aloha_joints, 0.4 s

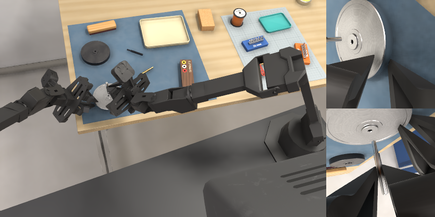R joints 66 31 91 -85 31 103, 400 38 75, 75 43 -49, -50 87 -1, 6. L joints 39 21 110 59 25 7, 404 96 18, 20 -62 -75, -23 72 -66, 17. Camera -173 156 940, 45 -24 -86, -37 -93 7
[0.683, 0.365, 1.913, 1.027, 0.432, 0.126, 0.26, 1.153, 0.541, 1.588, -1.476, 0.543, 1.800, 0.10]

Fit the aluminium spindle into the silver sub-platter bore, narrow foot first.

[0.683, 0.365, 1.913, 1.027, 0.432, 0.126, 0.26, 1.145, 0.548, 1.587, -1.482, 0.534, 1.805, 0.07]
